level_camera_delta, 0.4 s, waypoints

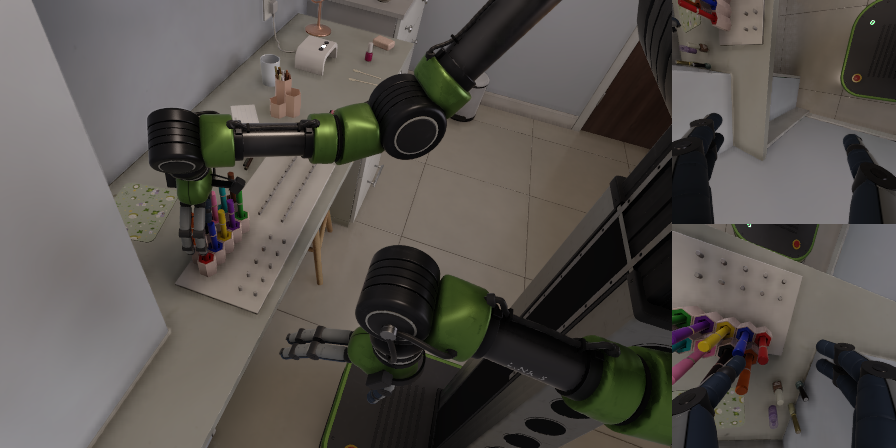R -187 622 507, 1 98 -18, 3 -18 -98, 77, tips 0 -52 147, 12 43 147, -12 43 147. L 59 579 235, -44 88 15, 84 47 -27, 126, tips 0 75 145, 12 -74 147, -12 -74 147. Base. Camera 785, 8 75 66, 99 -11 0

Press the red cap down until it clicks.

R493511479499500500494t500507499i500500500m500500500 L501500499 B500500500
